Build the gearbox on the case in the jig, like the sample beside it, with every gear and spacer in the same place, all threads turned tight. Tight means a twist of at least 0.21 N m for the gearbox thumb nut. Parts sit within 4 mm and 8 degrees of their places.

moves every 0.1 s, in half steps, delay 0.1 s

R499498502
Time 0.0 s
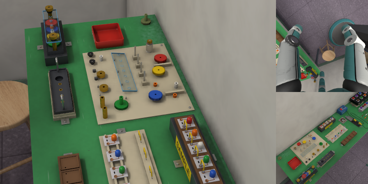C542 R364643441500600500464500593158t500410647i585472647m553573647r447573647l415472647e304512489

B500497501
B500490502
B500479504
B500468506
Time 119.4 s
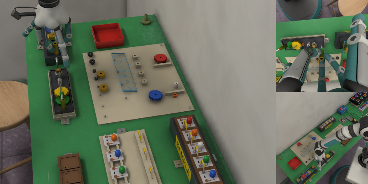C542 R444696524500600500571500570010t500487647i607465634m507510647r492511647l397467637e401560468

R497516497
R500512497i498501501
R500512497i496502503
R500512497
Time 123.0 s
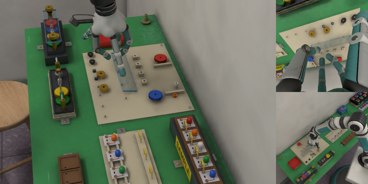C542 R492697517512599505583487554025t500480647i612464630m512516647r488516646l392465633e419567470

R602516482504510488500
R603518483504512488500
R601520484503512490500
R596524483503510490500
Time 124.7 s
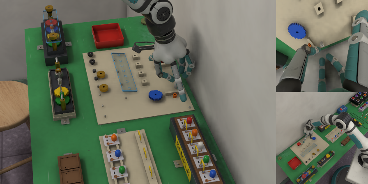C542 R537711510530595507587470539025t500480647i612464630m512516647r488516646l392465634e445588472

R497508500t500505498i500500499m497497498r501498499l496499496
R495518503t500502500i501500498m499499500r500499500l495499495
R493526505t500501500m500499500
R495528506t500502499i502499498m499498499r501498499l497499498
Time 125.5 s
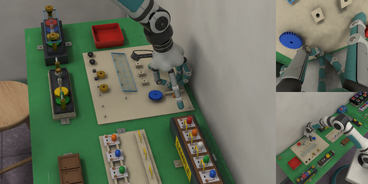C542 R536720512530595507587470539020t500483646i609465633m511515647r489515647l388464630e448593475

hold
R497500497498500509500
R495500496495500519500
R494500498495500525500
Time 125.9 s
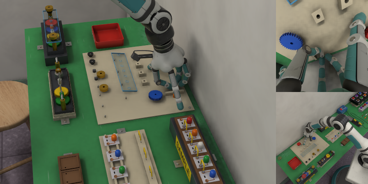C542 R536721512526596506588474539019t500482646i609465633m510514647r490514647l387463629e449594475

R494500498495500525500
R494502498494500523500
R494502498495500522500
R494500498496500517500
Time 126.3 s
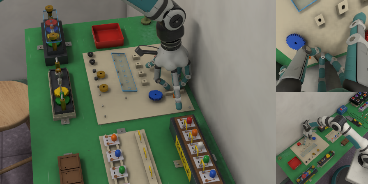C542 R534721511508600502591492540019t500482646i609465633m510514647r490514647l387463629e452600476

R495498496497500513500
R500496497
R504494498
R503496500
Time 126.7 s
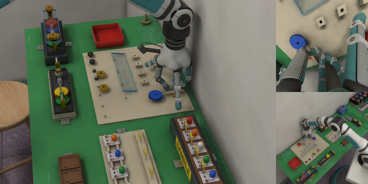C542 R534721511500600500592500540019t500482646i609465633m510514647r490514647l387463629e455604476

hold
hold
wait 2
Rt500503500i504498496m497496499r503496499
Rt500505500m496495499r504495499
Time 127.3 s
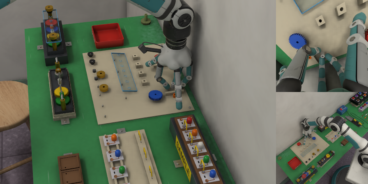C542 R534721511500600500592500540019t500482646i609465633m510514647r490514647l387463629e455605476

hold
Rt500505500m497496500r503496500
Rt500501500m497496500r503496500
Rt500502499m499498499r501498499l501500501
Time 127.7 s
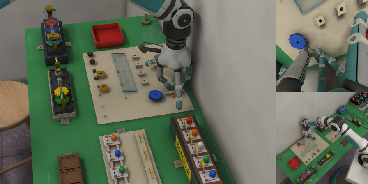C542 R534721511500600500592500540009t500487647i610464632m507510647r493510647l387463629e455604476

Rt500503497i501500500m498498497r502498497l505501504
Ri499501501r501499498l506502505
R498494499i498501502m498499498l506502505
R498486499t500503499i496501503l505502504
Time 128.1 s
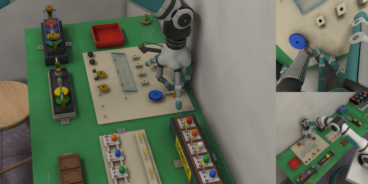C542 R534721511500600500592500540009t500487646i609465632m507509646r493509646l393465634e455604476

R494476498l505502504
R488464496
R471456492i497501502l503501502
R449452490i496501503
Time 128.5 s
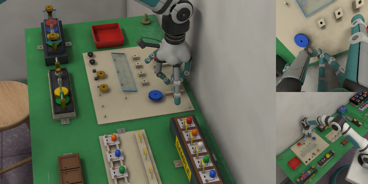C542 R532715511500600500592500540009t500487646i605466635m507510646r493509646l397467637e453601475

R429452486
R414454482
R405458480500502503500
R401462479
